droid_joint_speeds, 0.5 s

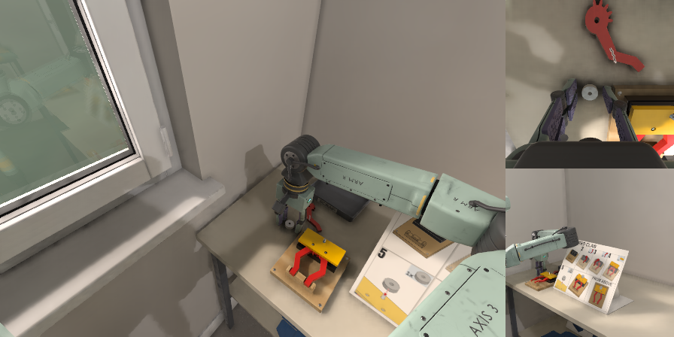R joints 38 100 -94 114 -82 82 -93, 657 140 21, 0 0 -100, -22 -98 0, 44. Torso joints 611. Base. Camera 232 40 571, 68 36 -64, 47 -89 0

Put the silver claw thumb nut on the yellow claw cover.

[0.00, 0.00, 0.00, 0.00, 0.00, 0.00, 0.00, 1.00, 0.000, 0.000, 0.000, 0.000]
